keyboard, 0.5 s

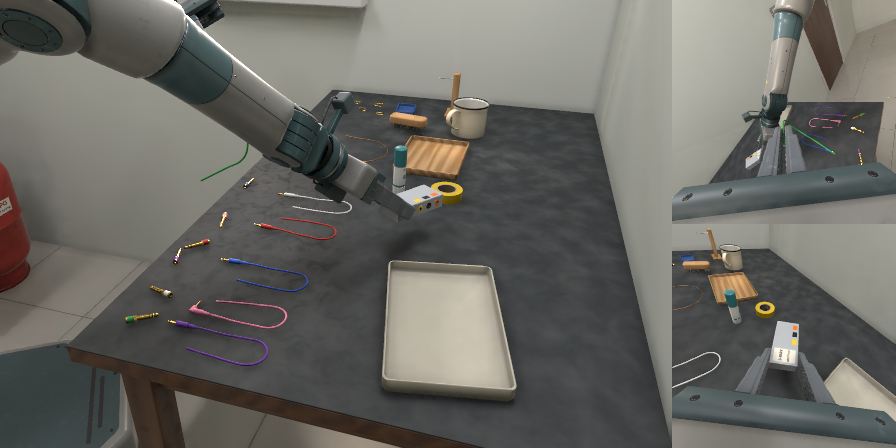R 96 450 836, 62 64 44, 59 -2 -81, 47. L -180 244 879, 53 44 -73, -84 43 -35, 6. Camera 532, 0 50 86, 100 0 0

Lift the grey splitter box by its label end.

R> a48 r47 s16 q20 l3 x10 L> x6
